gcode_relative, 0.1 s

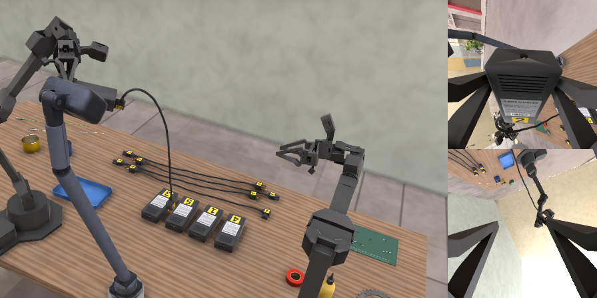R 394 -242 418, -24 96 -17, -93 -18 31, 66. L 100 257 547, -55 -64 -54, 31 44 -84, 65. Camera -580 -531 1072, 75 36 -56, 50 -86 10

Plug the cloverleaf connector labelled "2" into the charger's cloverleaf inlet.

T2 G91 G1 X-9.9 Y4.5 Z-6.6 A0.7 B-3.2 C-1.7 S58.8
